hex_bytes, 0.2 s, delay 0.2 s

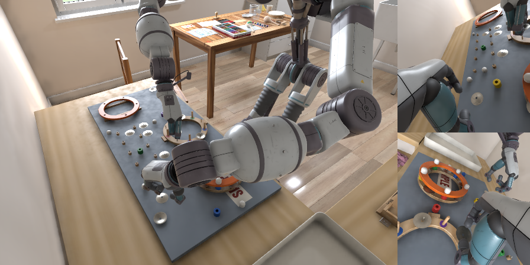R -97 605 716, 0 100 -1, 17 -1 -98, 15, tips 24 33 133, 26 82 135, 8 54 84. L -107 584 414, -2 100 2, 86 3 -50, 25, tips 24 -27 133, 25 -90 135, 8 -54 93. Base. Camera 1428, -1 64 76, 100 1 0

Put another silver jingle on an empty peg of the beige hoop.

80480380D800800800FEA80080080080080080080080080079B824880800800800C9D800800800800800800800800800800800800
